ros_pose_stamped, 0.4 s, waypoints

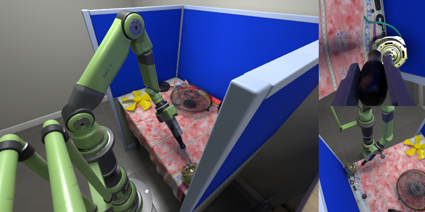R 336 -137 141, 14 -70 -70, 10 -70 71, 31. Camera 47 -410 646, 42 63 -65, 83 -56 0
pose: {position: {x: 0.3356, y: -0.1374, z: 0.1408}, orientation: {x: 0.920, y: 0.074, z: 0.047, w: 0.383}}
gripper: {position: 0.0311}

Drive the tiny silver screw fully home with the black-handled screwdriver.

pose: {position: {x: 0.3327, y: -0.1430, z: 0.1442}, orientation: {x: 0.841, y: -0.332, z: 0.221, w: 0.367}}
gripper: {position: 0.0220}
